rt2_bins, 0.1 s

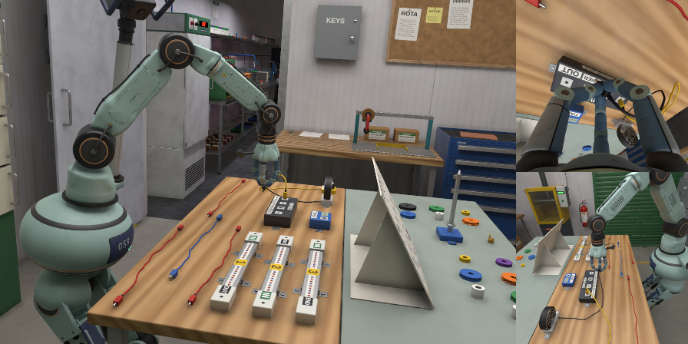R 446 276 125, -2 13 -99, -1 99 13, 5, tips 0 -7 144, 12 3 145, -11 3 145. Base. Camera 754 -1245 561, -21 95 -25, 97 23 5

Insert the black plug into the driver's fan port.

0 136 134 128 148 128 128 255 128 128 128 128 128 128 128 128 128 128 128 128
